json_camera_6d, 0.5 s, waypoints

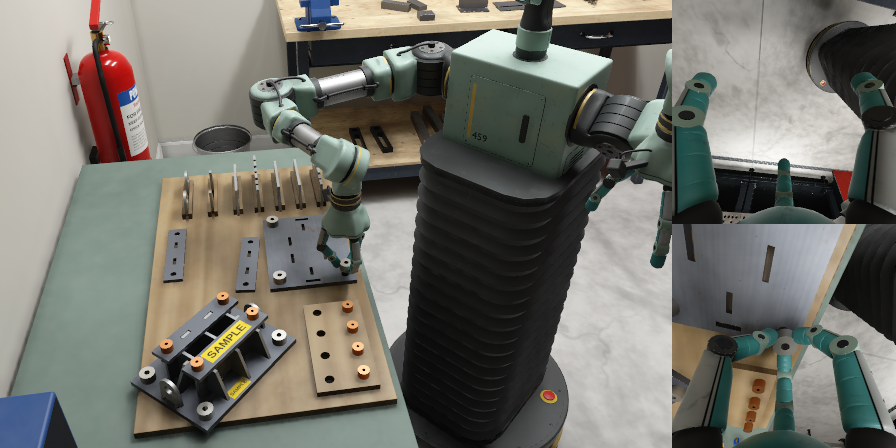R 20 79 1315, 1 80 60, 99 6 -9, 20, tips 0 -16 145, 16 9 146, -16 10 146. L 461 0 947, 1 80 60, -76 -39 53, 142, tips 0 82 147, 71 -41 147, -71 -41 147. Base. Camera 1753, -1 -80 -60
{"right": {"position": [0.020, 0.079, 1.315], "rotation": [0.102, -0.595, 0.797, 0.995, 0.056, -0.086], "gripper": 0.020, "thumb": [0.000, -0.016, 0.145], "index": [0.016, 0.009, 0.146], "middle": [-0.016, 0.010, 0.146]}, "left": {"position": [0.461, 0.000, 0.947], "rotation": [-0.652, 0.456, -0.606, -0.758, -0.386, 0.526], "gripper": 0.142, "thumb": [0.000, 0.082, 0.147], "index": [0.071, -0.041, 0.147], "middle": [-0.071, -0.041, 0.147]}, "base": [0.000, 0.000, 0.000]}

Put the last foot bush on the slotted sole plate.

{"right": {"position": [0.018, 0.084, 1.318], "rotation": [0.102, -0.595, 0.797, 0.995, 0.056, -0.086], "gripper": 0.005, "thumb": [0.000, 0.006, 0.132], "index": [-0.013, -0.007, 0.124], "middle": [0.012, -0.007, 0.125]}, "left": {"position": [0.462, 0.000, 0.947], "rotation": [-0.652, 0.455, -0.606, -0.758, -0.385, 0.526], "gripper": 0.142, "thumb": [0.000, 0.082, 0.147], "index": [0.071, -0.041, 0.147], "middle": [-0.071, -0.041, 0.147]}, "base": [0.000, 0.000, 0.000]}
